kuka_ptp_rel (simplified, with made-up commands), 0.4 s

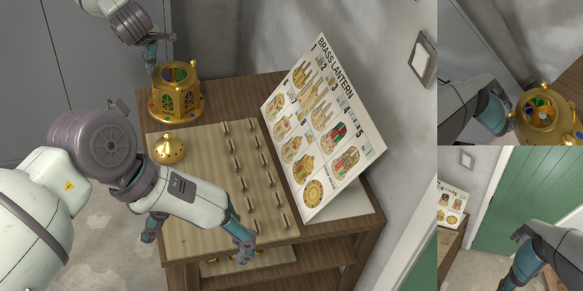R joints 79 97 -54 132 67 -81 64, 491 -488 428, 0 -1 -100, 90 -44 0, 119, tips 21 -14 152, 30 130 154, 6 130 155. L joints 90 50 -100 117 50 -106 141, 587 268 141, 0 1 -100, -32 -95 0, 11, tips 22 -36 153, 23 -80 155, 9 -54 93. Torso joints 543. Base. Camera 382 -878 1109, 22 62 -75, 95 -32 2

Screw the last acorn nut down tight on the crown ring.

L: PTP_REL {A1 -0.02, A2 -0.10, A3 0.03, A4 -0.14, A5 0.01, A6 0.01, A7 -0.04}
L: GRIP(8.0)
L: SET_thumb({thumb_x 0.2, thumb_y -2.2, thumb_z 0.0})
L: SET_index({index_x 1.1, index_y 3.9, index_z 0.6})
